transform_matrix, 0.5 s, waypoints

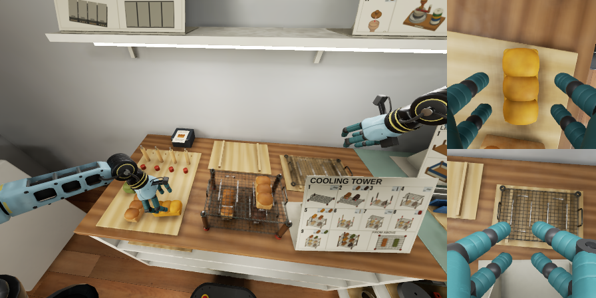R 562 -382 1189, 53 4 -85, 8 -100 0, 20, tips 18 -18 131, 19 18 131, -19 18 131, -19 -18 131. L 393 278 958, 4 -27 -96, -99 -16 0, 63, tips 19 40 131, 19 -40 131, -19 -40 131, -19 40 131. Base. Head 6 44. Camera 135 9 1515, 72 8 -70, 10 -99 0
right matrix: 0.847 0.080 0.526 0.562 0.070 -0.997 0.038 -0.382 0.527 0.005 -0.850 1.189; gripper: 0.020; thumb: 0.018 -0.018 0.131; index: 0.019 0.018 0.131; middle: -0.019 0.018 0.131; ring: -0.019 -0.018 0.131
left matrix: 0.152 -0.988 0.042 0.393 -0.949 -0.157 -0.274 0.278 0.278 0.002 -0.961 0.958; gripper: 0.063; thumb: 0.019 0.040 0.131; index: 0.019 -0.040 0.131; middle: -0.019 -0.040 0.131; ring: -0.019 0.040 0.131
base: 0.000 0.000 0.000
head: 0.105 0.766

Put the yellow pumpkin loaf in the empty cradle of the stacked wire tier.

right matrix: 0.847 0.079 0.526 0.562 0.070 -0.997 0.037 -0.382 0.527 0.005 -0.850 1.190
left matrix: 0.152 -0.987 0.045 0.394 -0.950 -0.158 -0.270 0.278 0.274 -0.001 -0.962 0.895; middle: -0.019 -0.041 0.131; ring: -0.019 0.041 0.131
head: 0.104 0.766
